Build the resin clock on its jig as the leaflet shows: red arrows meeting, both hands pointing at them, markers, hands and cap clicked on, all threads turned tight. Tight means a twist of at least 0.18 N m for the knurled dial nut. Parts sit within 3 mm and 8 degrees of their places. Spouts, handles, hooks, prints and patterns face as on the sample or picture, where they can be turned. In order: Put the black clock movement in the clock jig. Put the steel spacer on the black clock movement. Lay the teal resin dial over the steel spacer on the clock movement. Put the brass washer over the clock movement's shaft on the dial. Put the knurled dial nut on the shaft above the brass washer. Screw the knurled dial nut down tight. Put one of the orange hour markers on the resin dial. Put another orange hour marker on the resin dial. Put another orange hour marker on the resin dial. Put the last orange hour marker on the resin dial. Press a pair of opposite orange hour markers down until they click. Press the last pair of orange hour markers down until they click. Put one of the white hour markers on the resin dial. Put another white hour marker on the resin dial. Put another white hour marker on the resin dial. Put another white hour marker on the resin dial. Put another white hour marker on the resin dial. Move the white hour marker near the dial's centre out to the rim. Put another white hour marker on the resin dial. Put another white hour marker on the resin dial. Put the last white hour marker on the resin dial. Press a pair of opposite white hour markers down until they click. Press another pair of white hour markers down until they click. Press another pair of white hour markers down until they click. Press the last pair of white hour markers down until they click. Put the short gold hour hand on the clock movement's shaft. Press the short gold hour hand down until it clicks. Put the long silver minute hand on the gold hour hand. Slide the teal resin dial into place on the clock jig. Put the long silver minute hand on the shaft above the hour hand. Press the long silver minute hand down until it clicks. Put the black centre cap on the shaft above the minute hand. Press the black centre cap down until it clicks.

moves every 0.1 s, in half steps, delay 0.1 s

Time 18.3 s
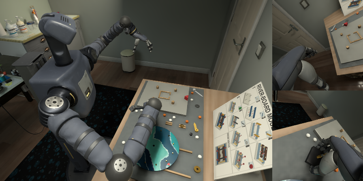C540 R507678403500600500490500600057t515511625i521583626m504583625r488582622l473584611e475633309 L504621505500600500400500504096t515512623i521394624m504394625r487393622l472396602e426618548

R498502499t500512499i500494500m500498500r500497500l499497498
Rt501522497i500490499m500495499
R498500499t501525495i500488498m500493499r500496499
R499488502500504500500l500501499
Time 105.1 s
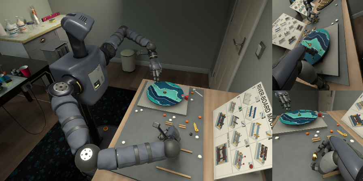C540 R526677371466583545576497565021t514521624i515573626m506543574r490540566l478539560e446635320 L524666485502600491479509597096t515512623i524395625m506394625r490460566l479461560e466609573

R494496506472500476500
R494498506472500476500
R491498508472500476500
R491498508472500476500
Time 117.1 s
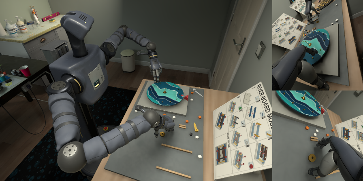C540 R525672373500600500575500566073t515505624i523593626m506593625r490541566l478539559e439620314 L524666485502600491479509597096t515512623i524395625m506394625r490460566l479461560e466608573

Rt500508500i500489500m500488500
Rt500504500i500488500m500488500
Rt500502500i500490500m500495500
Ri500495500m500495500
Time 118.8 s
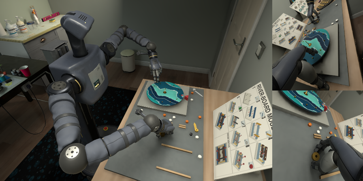C540 R525679373500600500575500566028t515525624i524567625m507568625r490541566l479539560e439623314 L524666485502600491479509597096t515512623i524395625m506394625r490460566l479461560e466608573

Rt500500499i500499500m499500500
Rt500506499i499496499m499497499r500500499l500500499
Rt501513497i499493498m500495498r500500497l500500497
Rt501517496i499491498m500492498
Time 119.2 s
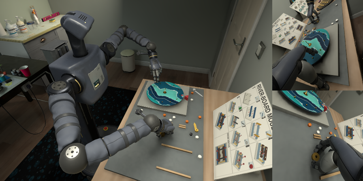C540 R525679373500600500575500566023t515528624i524566625m506566625r490541566l479539559e439623314 L524666485502600491479509597096t515512623i524395625m506394625r490460566l479461560e466608573

R496506499t501514496m500492497r500500497
Ri499490497m500491497r500500497l501501498
Rl501501498
Rt500513496r500500497l501501498
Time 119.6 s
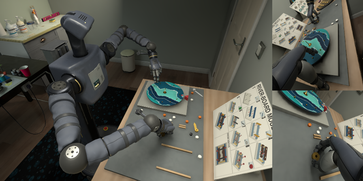C540 R525679373500600500575500566020t516530624i524565625m507566625r490541562l479540555e439623314 L524666485502600491479509597096t515512623i524395625m506394625r490460566l479461560e466608573

Ri499491498m499491497r500500497l500500498
R496502499
R496496499r500501497l500500498
R496480505
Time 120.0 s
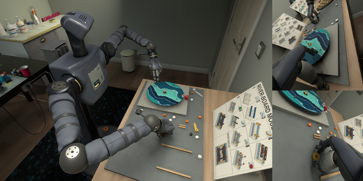C540 R525679373499600500575501566020t515529624i524564625m506565625r491541559l479540553e439623314 L524666485502600491479509597096t515512623i524395625m506394625r490460566l479461560e466608573

R500460515499498497500
R502434528499490497500t501513496i498494498m500493497r499501499l500501499
R505416542500484500500t501512497m500494498r499501499l500501499e540466519
R508412559499480502500i499495499
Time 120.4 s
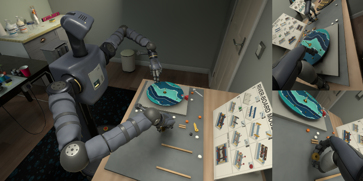C540 R526666378500600500571500571020t515529624i524564625m506565625r490542557l478541552e442618316 L524666485502600491479509597096t515512623i524395625m506394625r490460566l479461560e466608573

R512426575500480500500r500501499
R515450591500480500500
R516470600500480500500t501511497e573486555
R516488608500478500500t501510497i499495498m500495498e576492564
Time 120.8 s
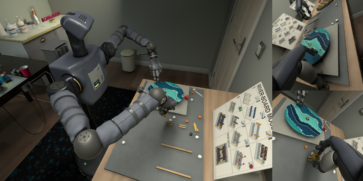C540 R529654396500600499559501581021t515529624i524564625m506565625r490543556l478542551e455612324 L524666485502600491479509597096t515512623i524395625m506394625r490460566l479461560e466608573

R518496609500480500500t500508498e574502570
R517502611502480501500t500506499i499497499m500496499e570508575
R518502609503480499500e567508580
R518502609501480498500t501510497i499496499e562504587
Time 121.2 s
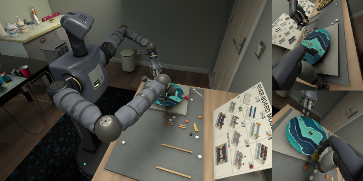C540 R534653419499600500546500589021t515528624i524564625m506565625r490543556l478542551e470612339 L524666485502600491479509597096t515512623i524395625m506394625r490460566l479461560e466608573

R516502608501480498500t501511497m500495498
R516504606500482500500t501512497i499494499m500494498
R516508600500484500500
R510518575
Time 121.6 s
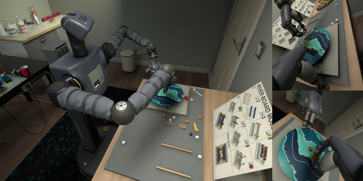C540 R538654442499600499534501594021t515529624i523564626m506565625r490543556l478542551e480613358 L524666485502600491479509597096t515512623i524395625m506394625r490460566l479461560e466609573

R504520547
R500514519501500498500t500509498i500495498m500495498
Rt500504499i500498499m500497499
Rr500500502l500500501
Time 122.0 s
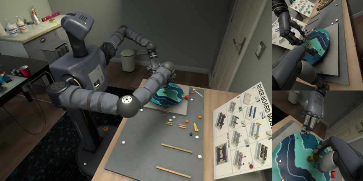C540 R539657448500600499532501595021t515528624i524564625m506565625r490543556l478542551e482614364 L524666485502600491479509597096t515512623i524395625m506394625r490460566l479461560e466609573

R497500501t500504499r500499503l500499502
R497500501t500506499
Rt500508499i500497500m500496499r500500501e501502503 L497504501
R496506501t500508498r500500499l501500500 L497514501
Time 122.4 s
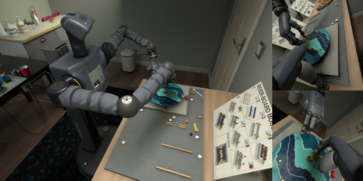C540 R539657448500600499532501595022t515528624i524564625m506565625r490542559l478541553e482614364 L524666485502600491479509597096t515512623i524395625m506394625r490460566l479461560e466608573

R497512503l501501499 L497524501
R497522503t500505499i499498499m500497499 L497526503502500501500
R497526501t500503499r500500501l500500501 L499518504
R496530501
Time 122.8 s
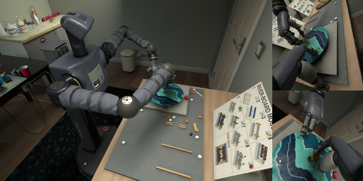C540 R539661449500600499532501595022t515528624i524564626m506565626r490542558l479541553e482616364 L524669485503600491479509597096t515512623i524395625m507393625r490460566l479461560e467609573

R498530499r500500502l500499502
R500526500t500505499 L497510501
R500520500t500508499m500496499
R497512501t500509498i500497499m500496498r500500499l500500499 L497510503m499500501
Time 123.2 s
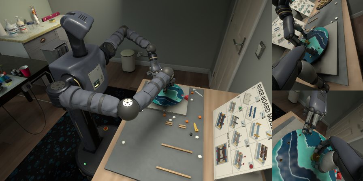C540 R539666449500600499532501595022t515528624i524564625m506565625r490542560l478540554e482619364 L524670485503599490479510597096t515512623i524395625m507394624r490460566l479461560e467609573

Rr500501498l500501498
R498504499t501508498r500501497 Lm499500502
Rt501506499i500498500m500497499
R498504499500504500500t501509498i499497500m500496499e501496503
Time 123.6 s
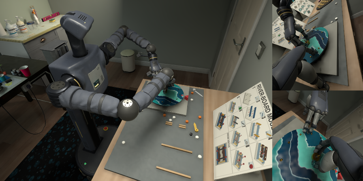C540 R539666448500600499532500595021t515528624i524564625m506565625r490543557l478541553e482620364 L524669485503599490479510597096t515512623i524395625m507394625r490460566l479461560e466609573

R498504499500524500500t501510497i499496499m500495498l500500499 Lm499499501
R498504499500548500500r499500499
R498504499500566500500t501508498i500497499m500496499
R498504499500576500500t501508498m500495498e501498498
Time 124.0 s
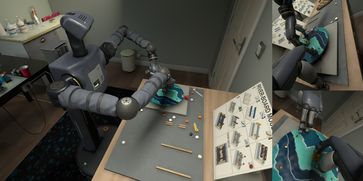C540 R539666448500600500559501581021t515529624i524564625m506565625r490543557l478541552e481613362 L524669485503599490479511597096t515512623i524395625m507394626r490460566l479461560e466609573

R497504501500582500500t502512497i499495499m499493498e505542512 Le518528495
R497504501500592500500t502513497e508546528
R500504500500600500500i499494499m500492498
R500504500498602499500t502511497r500501499
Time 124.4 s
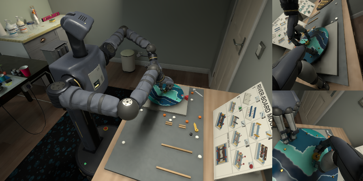C540 R539666448500600500596500528020t515529624i524564626m506565625r489542556l478541552e483619367 L524669485503599490479511597096t515512623i524395625m506393626r490460566l479461560e466609573

R499504502498596499500t501510498i499495499m500494498l501501499
R497504501498580499500t500507498i499497499m500495498
R498504499498556499500t500504499i500498499m500497499
R498504499499528502500t500501500i501500500m500499500l500499501 Lm499502500
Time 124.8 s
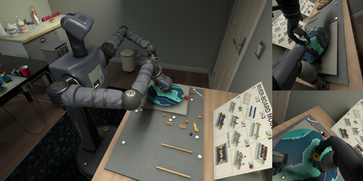C540 R539666449501600500597499475021t515529624i524564626m506566625r490543556l478542551e485618377 L524669485503599490479511597096t515512623i524395625m506392625r490460566l479461560e466609573

R498504499499508502500t500499500i500501500m500501500r500499500
Rt501498500i500503500m500502500
Rt501497500i499504500m500504500 Lm499503501
Rt500493500i500509500m500507500r500499502l500500502
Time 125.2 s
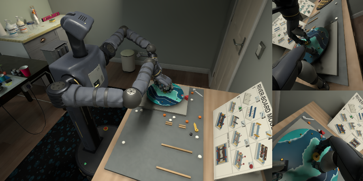C540 R539667448500600500595500468026t516526624i524567626m506568625r490542556l478541552e485619381 L524670485503599490479510597096t515512623i524395625m506392625r490460566l479461560e466609573

Rt500485500i500516500m500514500r500497503
Rt499478500i500521500m500520500r500499506l501498505
Rt500474500i499524500m500524500r500499504l501499503 Lm500504502
Rt500476499i499521499m500525500r500500503l500500503
